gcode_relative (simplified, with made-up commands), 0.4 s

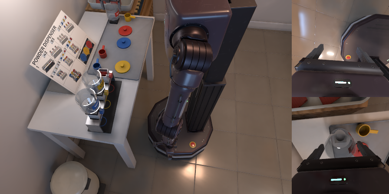R 464 -631 863, -1 0 -100, -98 21 1, 110. L 116 273 472, 0 0 -100, 0 -100 0, 110. Base. Camera 198 645 1807, 4 -50 -87, -100 2 -6

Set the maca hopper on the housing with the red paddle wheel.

T1 G91 G1 X-0.8 Y0.0 Z-3.1
